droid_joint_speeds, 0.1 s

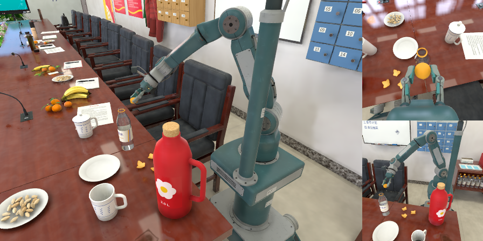R joints -30 18 110 72 38 75, 443 376 256, 14 75 -65, 98 -17 1, 31. Base. Camera -476 666 694, 74 -43 -51, -51 -86 -2

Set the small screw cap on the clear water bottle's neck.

[-0.02, 0.00, 0.00, 0.01, -0.01, 0.01, 0.69, 0.000, 0.000, 0.00]
